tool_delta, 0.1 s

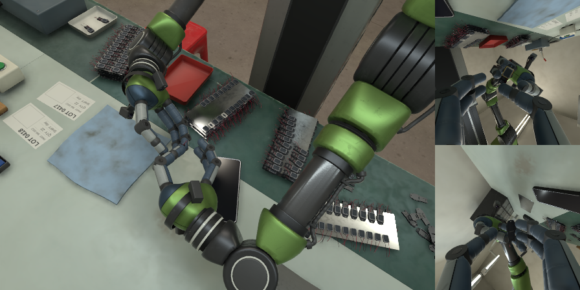R -45 470 297, 45 30 -84, 55 65 52, 30, tips 0 -26 146, 12 21 147, -12 22 146. L -32 456 284, -23 16 96, -94 -29 -18, 21, tips 0 -6 137, 12 -44 147, -12 -44 147. Camera 621, 7 84 54, 100 -9 0

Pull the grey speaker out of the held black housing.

R501499486499502496499t500501500m500499500 L500500500500500500501t500500500i500500500m500500500
